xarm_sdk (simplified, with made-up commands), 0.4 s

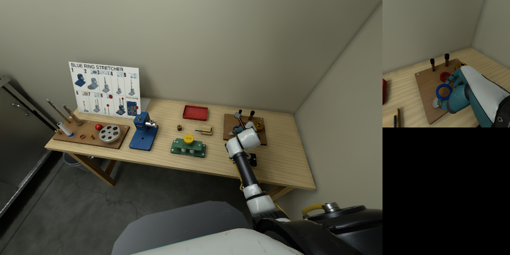R 511 -364 870, 53 21 -82, 38 -93 1, 25, tips 15 19 124, 14 74 125, 6 44 65, -10 41 58, -21 40 52. Base. Camera 64 -19 1543, 60 -12 -79, -20 -98 0
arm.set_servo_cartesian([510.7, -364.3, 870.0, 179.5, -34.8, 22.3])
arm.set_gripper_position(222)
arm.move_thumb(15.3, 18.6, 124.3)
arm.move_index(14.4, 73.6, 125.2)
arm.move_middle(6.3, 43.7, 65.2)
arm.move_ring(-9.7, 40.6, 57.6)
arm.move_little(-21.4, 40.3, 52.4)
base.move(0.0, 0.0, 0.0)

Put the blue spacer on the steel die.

arm.set_servo_cartesian([414.7, -364.8, 877.1, 179.4, -34.8, 17.8])
arm.set_gripper_position(90)
arm.move_thumb(16.5, 40.6, 119.3)
arm.move_index(17.2, 52.0, 120.2)
arm.move_middle(6.3, 44.7, 62.8)
arm.move_ring(-9.7, 41.4, 56.4)
arm.move_little(-21.2, 40.6, 52.0)
base.move(0.0, -0.1, 0.0)
